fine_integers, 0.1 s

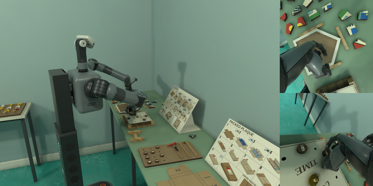R 479 176 40, -1 3 -100, -41 91 4, 13, tips 17 26 107, 26 66 109, 6 45 63, -14 43 56. L 601 355 108, 8 -70 -71, -8 -71 70, 14, tips 17 -25 107, 26 -68 109, 6 -44 74, -13 -40 67. Base. Camera -291 -1381 830, 46 83 -32, 87 -49 -2
47902,17567,3978,6634,-30633,-552,1276,1683,2606,10722,2568,6575,10874,560,4488,6324,-1357,4294,5611,60121,35474,10762,23571,-614,1328,1439,1704,-2501,10729,2587,-6773,10851,560,-4408,7438,-1310,-4021,6675,0,0,0

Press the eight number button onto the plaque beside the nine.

47923,17593,5250,6634,-30627,-548,1481,1695,2494,10719,2557,6665,10878,560,4490,6315,-1347,4298,5602,60130,35479,10751,23571,-613,1325,1406,1694,-2496,10732,2555,-6700,10854,560,-4417,7400,-1314,-4021,6686,1,-13,-2
